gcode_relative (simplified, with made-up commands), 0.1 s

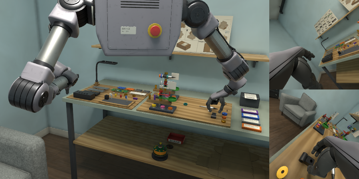R 382 -547 836, 0 -1 -100, 50 87 0, 37, tips 15 21 124, 23 73 125, 5 73 125, -11 40 66, -27 38 59. L 339 310 1030, 50 0 -86, -86 0 -50, 96, tips 15 12 123, 26 -105 124, 5 -106 125, -16 -106 122, -40 -102 103. Base. Camera -864 108 1377, 95 -12 -30, -12 -99 2

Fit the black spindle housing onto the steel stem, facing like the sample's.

T1 G91 G1 X-0.5 Y0.1 Z-4.4 A0.0 B0.0 C0.0 S36.4
